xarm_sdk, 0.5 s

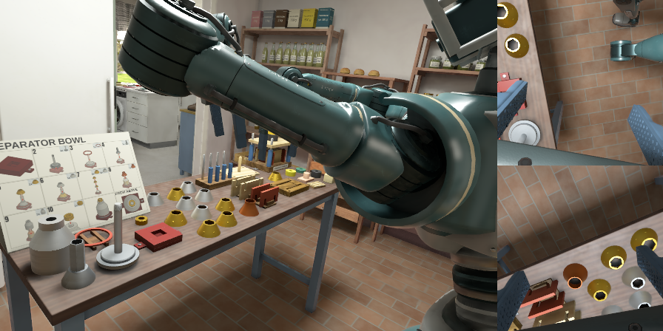R 476 11 256, 0 0 -100, 0 100 0, 110. L 402 240 334, -5 -24 -97, -98 18 1, 104. Base. Camera -149 640 470, 74 -62 -28, -62 -78 10
right.set_servo_cartesian([476.4, 11.1, 256.0, 180.0, 0.1, 180.0])
right.set_gripper_position(850)
left.set_servo_cartesian([401.9, 240.3, 334.0, 179.7, -14.1, -100.5])
left.set_gripper_position(803)
base.move(0.0, 0.0, 0.0)

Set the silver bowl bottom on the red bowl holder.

right.set_servo_cartesian([476.5, 11.3, 256.0, 180.0, 0.1, 180.0])
left.set_servo_cartesian([461.2, 316.5, 266.3, 180.2, -8.1, -109.0])
left.set_gripper_position(366)
